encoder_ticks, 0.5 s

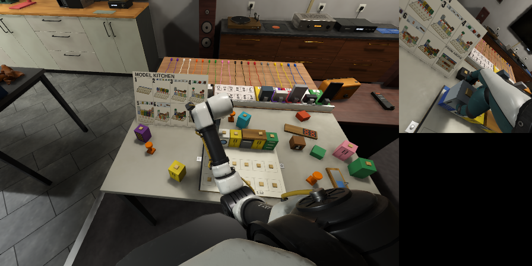R joints 18 3 106 -14 -91 25, 497 -296 151, 0 0 -100, 87 -49 0, 51, tips 15 15 124, 23 81 125, 6 81 125, -10 42 56, -22 42 51. Torso joints 443. Base. Head -24 50. Camera 61 -34 695, 58 -26 -77, -41 -91 0
2254,2084,3260,1886,1008,2328,51,15,15,124,23,81,125,6,81,125,-10,42,56,-22,42,51,443,0,0,2048,1773,2620

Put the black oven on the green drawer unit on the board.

2323,2101,3281,1906,922,2305,64,15,8,124,23,86,125,6,86,125,-10,40,64,-21,40,58,443,0,0,2048,1773,2620
